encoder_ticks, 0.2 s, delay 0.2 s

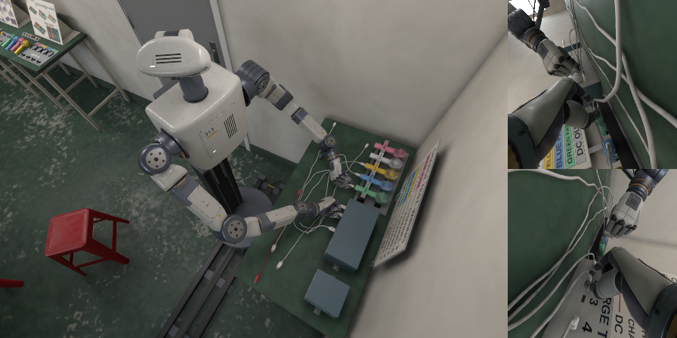R joints 49 0 -100 57 -38 -10 34, 547 197 50, 78 24 -58, -28 96 2, 2, tips 15 35 124, 16 59 125, 6 45 62, -10 43 56, -22 41 51. L joints -12 35 -7 82 -49 27 -1, 505 354 49, 90 16 -40, -18 98 0, 0, tips 16 -37 124, 16 -58 125, 7 -45 63, -10 -43 56, -22 -42 51. Torso joints 858. Base. Camera 647 -280 1214, -41 30 -86, 73 68 -11
2600,2043,908,2699,1613,1938,2433,2,15,35,124,16,59,125,6,45,62,-10,43,56,-22,41,51,1907,2449,1967,2976,1489,2352,2039,0,16,-37,124,16,-58,125,7,-45,63,-10,-43,56,-22,-42,51,858,0,0,2048

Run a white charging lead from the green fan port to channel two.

2600,2042,909,2696,1612,1941,2433,0,19,70,106,23,24,105,6,45,62,-10,43,55,-21,41,51,1919,2451,1961,2968,1488,2352,2043,0,21,-75,102,24,-20,103,7,-45,63,-10,-43,56,-22,-42,52,858,0,0,2048
